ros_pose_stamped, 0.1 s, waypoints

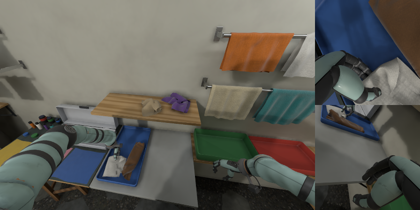R 373 -249 172, -13 11 -99, 67 74 0, 30, tips 13 18 104, 18 61 105, 4 61 105. L 454 350 27, -52 -7 -85, -84 -12 53, 24, tips 13 -21 104, 18 -58 105, 3 -58 105. Base. Head 9 36. Camera 85 13 770, 80 12 -59, 15 -99 0
right_pose: {position: {x: 0.3727, y: -0.2490, z: 0.1723}, orientation: {x: -0.360, y: -0.929, z: -0.030, w: 0.081}}
right_gripper: {position: 0.0300}
right_thumb: {thumb_x: 0.0128, thumb_y: 0.0180, thumb_z: 0.1041}
right_index: {index_x: 0.0176, index_y: 0.0605, index_z: 0.1050}
right_middle: {middle_x: 0.0039, middle_y: 0.0607, middle_z: 0.1048}
left_pose: {position: {x: 0.4543, y: 0.3500, z: 0.0266}, orientation: {x: 0.726, y: -0.630, z: -0.182, w: 0.207}}
left_gripper: {position: 0.0242}
left_thumb: {thumb_x: 0.0129, thumb_y: -0.0209, thumb_z: 0.1043}
left_index: {index_x: 0.0176, index_y: -0.0577, index_z: 0.1051}
left_middle: {middle_x: 0.0032, middle_y: -0.0576, middle_z: 0.1051}
base: {forward: 0.0000, left: 0.0000, turn_left: 0.000}
head: {pan: 0.149, tilt: 0.621}

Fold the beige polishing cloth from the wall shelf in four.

right_pose: {position: {x: 0.3726, y: -0.2489, z: 0.1724}, orientation: {x: -0.360, y: -0.929, z: -0.030, w: 0.081}}
right_gripper: {position: 0.0302}
right_thumb: {thumb_x: 0.0129, thumb_y: 0.0176, thumb_z: 0.1042}
right_index: {index_x: 0.0176, index_y: 0.0607, index_z: 0.1050}
right_middle: {middle_x: 0.0039, middle_y: 0.0608, middle_z: 0.1049}
left_pose: {position: {x: 0.4609, y: 0.3508, z: 0.0297}, orientation: {x: 0.727, y: -0.637, z: -0.169, w: 0.191}}
left_gripper: {position: 0.0243}
left_thumb: {thumb_x: 0.0128, thumb_y: -0.0208, thumb_z: 0.1043}
left_index: {index_x: 0.0185, index_y: -0.0581, index_z: 0.1050}
left_middle: {middle_x: 0.0032, middle_y: -0.0584, middle_z: 0.1055}
base: {forward: -0.0007, left: 0.0000, turn_left: 0.000}
head: {pan: 0.149, tilt: 0.622}
